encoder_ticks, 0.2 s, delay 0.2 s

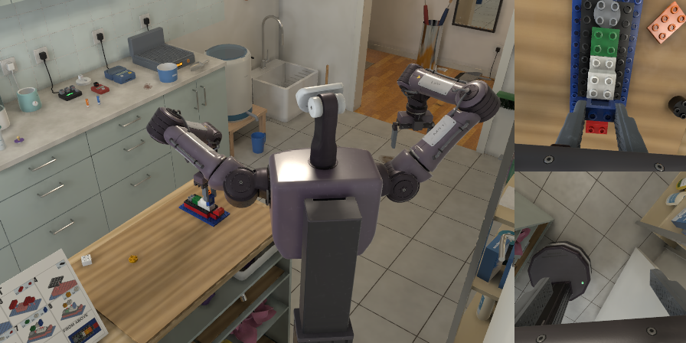R joints -8 137 13 107 -73 44 123, 422 -380 335, 0 0 -100, 0 -100 0, 110. L joints -52 132 26 102 -53 18 4, 473 347 102, 0 0 -100, 75 -66 0, 31. Torso joints 787. Base. Camera -1078 221 1270, 82 -3 -56, -5 -100 -2
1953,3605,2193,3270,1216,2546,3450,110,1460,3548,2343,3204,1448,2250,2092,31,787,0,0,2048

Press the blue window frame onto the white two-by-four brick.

1954,3606,2193,3270,1215,2546,3450,110,1462,3543,2340,3210,1449,2245,2091,0,787,0,0,2048
